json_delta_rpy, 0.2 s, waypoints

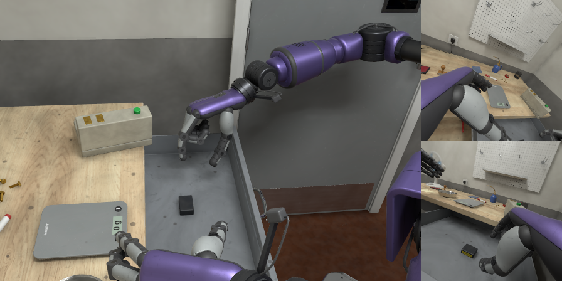R 770 180 877, -12 51 -85, 62 71 34, 50, tips 26 29 218, 26 134 219, 11 76 130, -17 70 116, -37 68 105. L 502 608 1103, 62 -61 -49, -67 -74 7, 168, tips 26 19 216, 37 -182 218, 7 -183 219, -22 -184 213, -49 -181 180. Camera 117 1032 1817, 45 -63 -63, -79 -61 5

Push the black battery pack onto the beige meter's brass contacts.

{"right": {"position": {"x": -16.8, "y": 16.8, "z": -15.4}, "rotation": {"roll": 0.7, "pitch": 16.9, "yaw": 0.2}, "thumb": {"thumb_x": -0.1, "thumb_y": -0.2, "thumb_z": 0.0}, "index": {"index_x": -0.1, "index_y": -0.1, "index_z": 0.0}, "middle": {"middle_x": 0.0, "middle_y": 0.0, "middle_z": 0.1}, "ring": {"ring_x": -0.1, "ring_y": 0.1, "ring_z": 0.2}, "little": {"little_x": 0.5, "little_y": 0.0, "little_z": 0.0}}, "left": {"position": {"x": -0.7, "y": -0.3, "z": 0.5}, "rotation": {"roll": -0.2, "pitch": -0.1, "yaw": -0.2}}}
